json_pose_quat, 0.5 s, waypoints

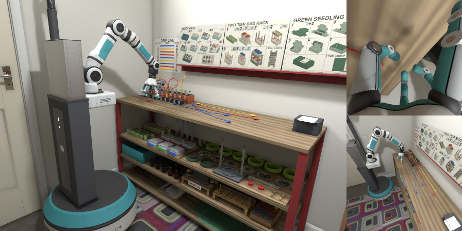R 539 2 838, -19 2 -98, -89 41 18, 40, tips 0 -28 133, 113 -37 129, 17 23 133, -16 23 133, -111 -36 131. Base. Camera -623 -1312 1173, 71 65 -27, 68 -74 2
{"arm": {"position": [0.539, 0.002, 0.838], "rotation": [0.073, 0.540, -0.837, -0.060], "gripper": 0.040, "thumb": [0.000, -0.028, 0.133], "index": [0.113, -0.037, 0.129], "middle": [0.017, 0.023, 0.133], "ring": [-0.016, 0.023, 0.133], "little": [-0.111, -0.036, 0.131]}, "base": [0.000, 0.000, 0.000]}

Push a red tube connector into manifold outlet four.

{"arm": {"position": [0.591, 0.076, 0.888], "rotation": [-0.008, 0.622, -0.783, 0.015], "gripper": 0.041, "middle": [0.017, 0.024, 0.133], "little": [-0.113, -0.037, 0.129]}}
